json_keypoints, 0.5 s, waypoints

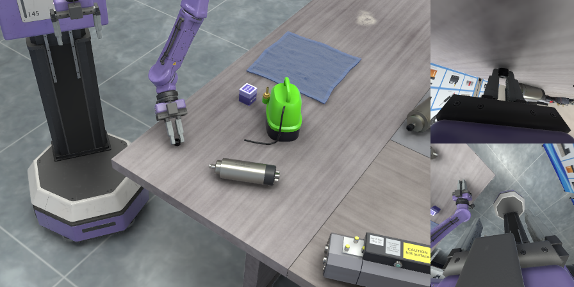R 421 51 1156, 0 0 -100, 0 -100 0, 94. L 502 290 772, 74 0 -67, 1 100 0, 18. Camera 1751 -13 2007, -68 23 -70, 31 95 2
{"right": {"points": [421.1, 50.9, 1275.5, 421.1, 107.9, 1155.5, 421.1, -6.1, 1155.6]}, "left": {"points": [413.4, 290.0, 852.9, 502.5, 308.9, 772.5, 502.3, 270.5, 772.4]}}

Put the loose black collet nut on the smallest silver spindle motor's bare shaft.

{"right": {"points": [420.8, 50.4, 1275.7, 420.8, 107.4, 1155.7, 420.8, -6.6, 1155.7]}, "left": {"points": [437.4, 292.1, 872.1, 526.8, 304.3, 792.4, 523.1, 285.2, 787.8]}}
